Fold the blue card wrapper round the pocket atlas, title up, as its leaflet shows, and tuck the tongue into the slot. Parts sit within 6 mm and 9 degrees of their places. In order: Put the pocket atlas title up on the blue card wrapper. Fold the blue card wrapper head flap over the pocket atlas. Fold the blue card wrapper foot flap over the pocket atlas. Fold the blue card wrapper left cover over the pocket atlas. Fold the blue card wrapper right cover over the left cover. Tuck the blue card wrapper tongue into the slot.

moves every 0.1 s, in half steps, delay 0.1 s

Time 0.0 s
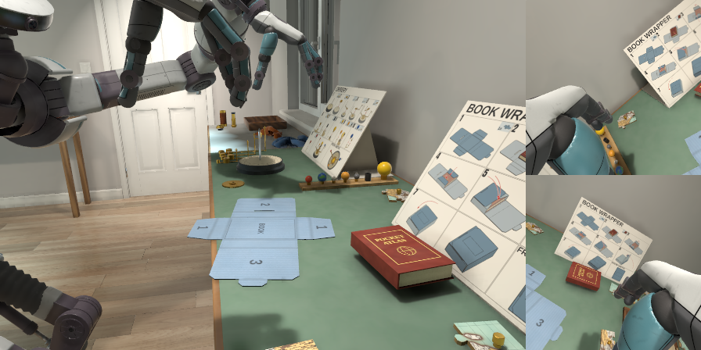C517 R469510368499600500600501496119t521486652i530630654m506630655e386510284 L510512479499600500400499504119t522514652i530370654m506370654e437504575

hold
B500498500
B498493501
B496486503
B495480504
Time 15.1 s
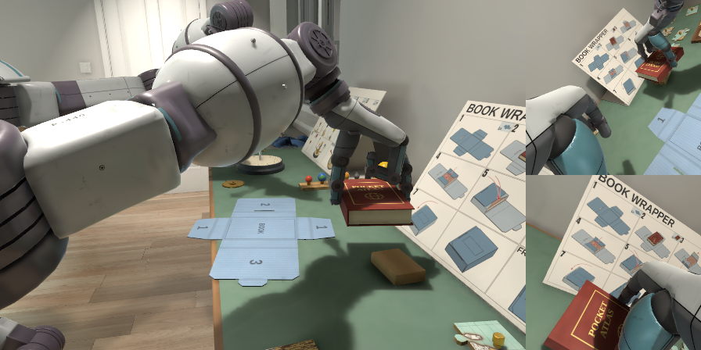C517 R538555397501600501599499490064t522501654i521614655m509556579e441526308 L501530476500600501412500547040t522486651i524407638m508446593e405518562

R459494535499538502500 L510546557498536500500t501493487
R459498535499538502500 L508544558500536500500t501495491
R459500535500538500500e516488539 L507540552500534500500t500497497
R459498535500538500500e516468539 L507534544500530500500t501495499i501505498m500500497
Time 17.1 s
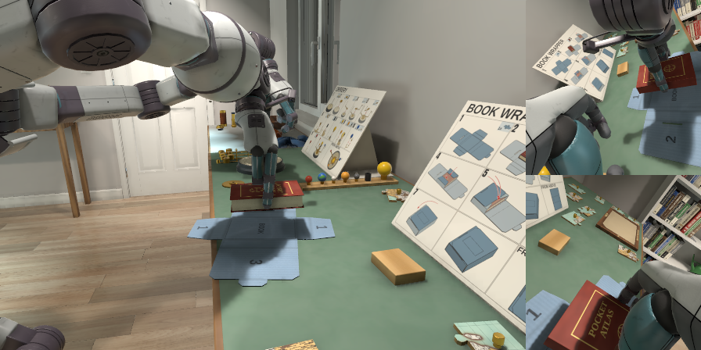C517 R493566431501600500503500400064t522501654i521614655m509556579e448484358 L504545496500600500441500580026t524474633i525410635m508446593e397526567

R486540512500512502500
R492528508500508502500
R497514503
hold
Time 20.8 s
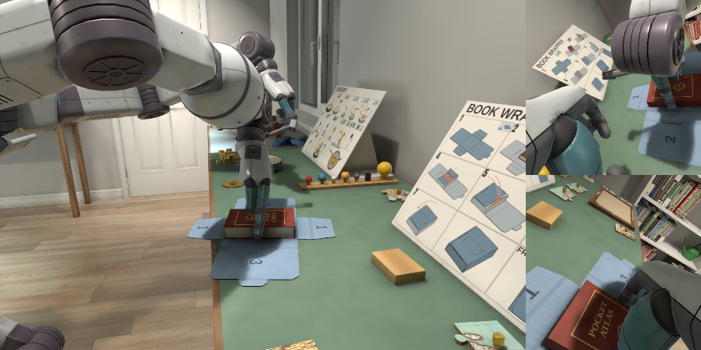C517 R491582433500600500494500400071t521496654i521619655m509556579e449490365 L504545496500600500441500580026t524474633i525410635m508446593e397526567

R500480500i500503500m500498509
R498466500501498498500m500500507
R496458499501494498500t500499499m500501505
R489462498501480496500
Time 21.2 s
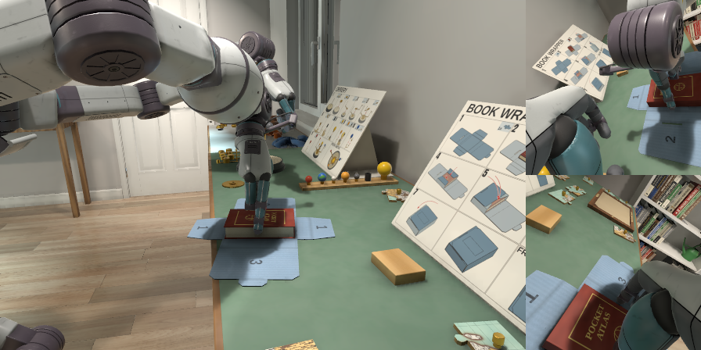C517 R491578433500600500495500400074t521494654i521623655m509554589e449488364 L504546496500600500441500580026t524474633i525410635m508446593e397526567

R482476500502460493500m500500502
R475486500506450490500 L508506490500504500500
R475490498508448490500m500500501 L520514472500508498500
R475494498508448492500e485470448 L535522457501512496500
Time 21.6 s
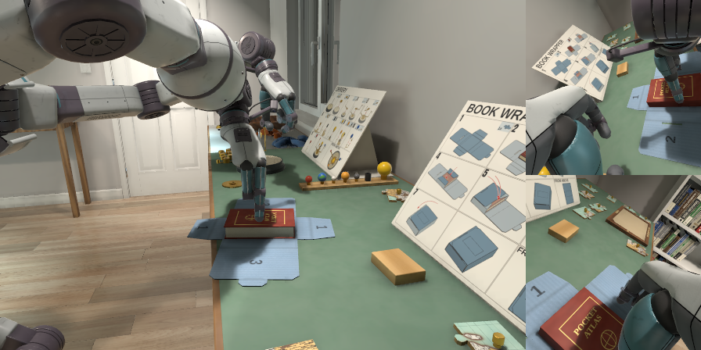C517 R487572433505600503520502402075t521493653i521623655m509554592e447481357 L504546495500600499441500581026t524474633i525410635m508446593e398527567

R477498497509448494500 L543528448501516496500
R477498497509448494500 L549532441501518496500
R477498497511448493500 L554536433501520494500
R477498497511448495500 L552540427501520494500e558516444
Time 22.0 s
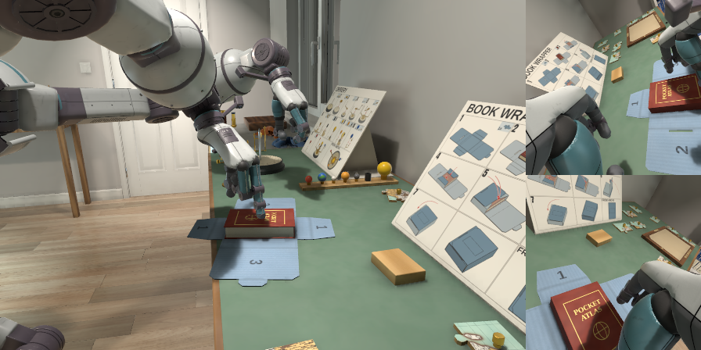C517 R482571433507599512557506418075t521493653i521623655m509555593e444476344 L513552485502600499451502587026t524474633i525410635m508446593e408530559

R478500495512448497500 L549542424501520494500e556512443
R479500497512448499500 L546538421501522494500
R479500497512448499500 L542536418498524492500
R481500497513448501500e478520417 L534534413498524492500
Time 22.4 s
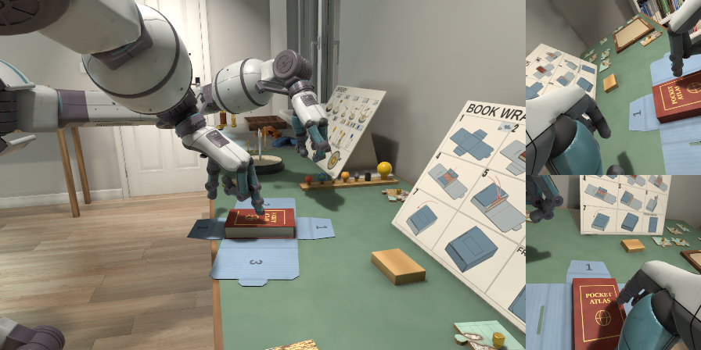C517 R476571433503598522585509448076t521493653i521623655m509555593e440477328 L525560468506600499466503594026t524474633i525410635m508446593e421533545

R481502497513448501500e474518420 L530530412498522492500
R481502497513448503500 L528532411499522494500
R481504497512450505500 L522540412499522494500
R489510497509464504500 L516548422499516494500e528520446
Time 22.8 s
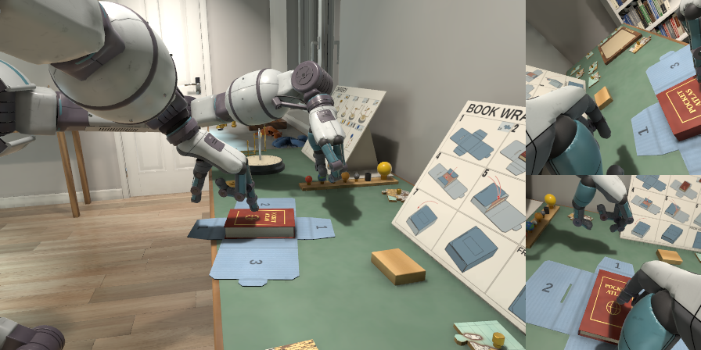C517 R471571433491595529598513486076t521493653i521623655m509555593e435481312 L533568449511599496484506598026t524474633i525410635m508446593e432538530

R498522499 L508558440499508496500e516522463
R500526502502498501500 L503552460498504499500e506524476
R500522502 L501542479
R502516500 L499532488
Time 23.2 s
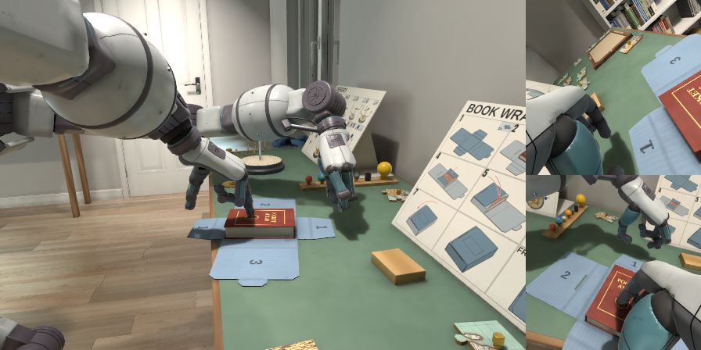C517 R469574433485594530599515503076t521493653i521623655m509555593e434485306 L535579435512599494492507599026t524474633i525410635m508446593e436543521

R500516498 L498526490
L501518494
R502514500
hold
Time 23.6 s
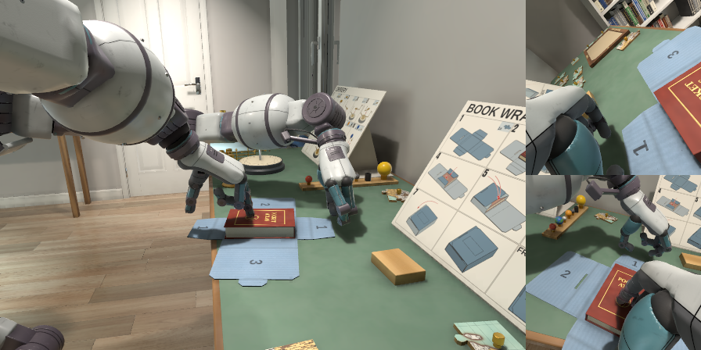C517 R469575433487594531599513503076t521493653i522623655m509555593e434487305 L535584433513599494492507599026t524474633i525410635m508446593e436546519

R502514500
hold
Ri499501499
hold
L504504501
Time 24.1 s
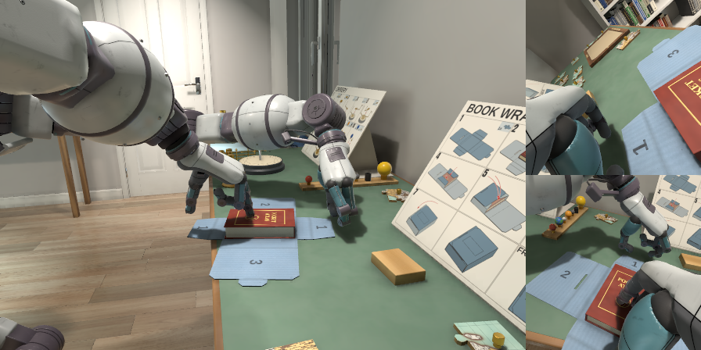C517 R469576433487594531599512503075t521493653i522623655m509555593e434487305 L535585433513599494492507599026t524474633i525410635m508446593e436546520

Ri499502498
Ri499503498
Ri499505497
Ri499507496
Ri499508496
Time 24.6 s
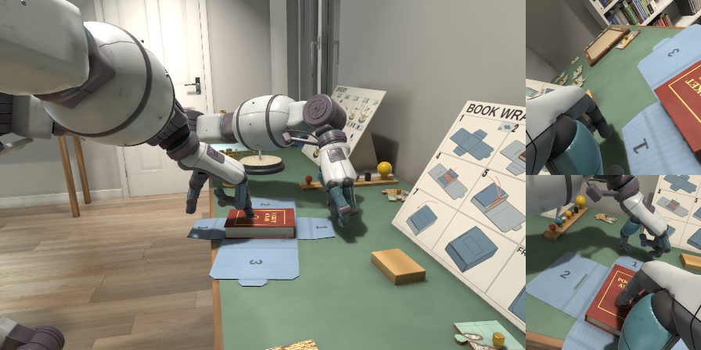C517 R469576433487594531599512503075t521493653i522621655m509555593e434487305 L535585433513599494492507599026t524474633i525410635m508446593e436546519

Ri499508495 L505506503
Ri499506497 L508510506
Ri499505499 L505510505
Ri499503500 L502508501
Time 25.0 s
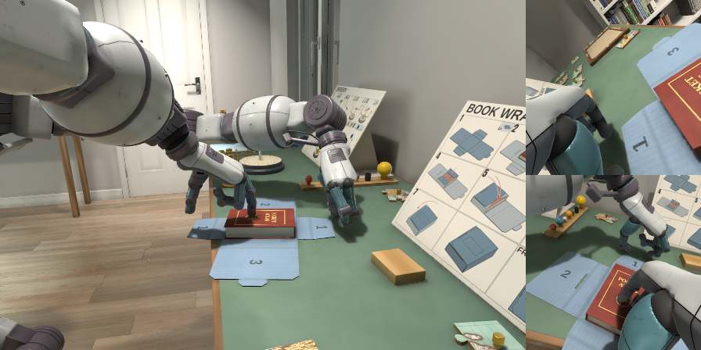C517 R469576433487594531599512503077t521493653i522627651m509555593e434487305 L536586434513599494492507599026t524474633i525410635m508446593e436547519

Ri499501501 L502508500
Ri499499501 L502508500
Ri499498501 L502510500
Ri499498501 L502510500
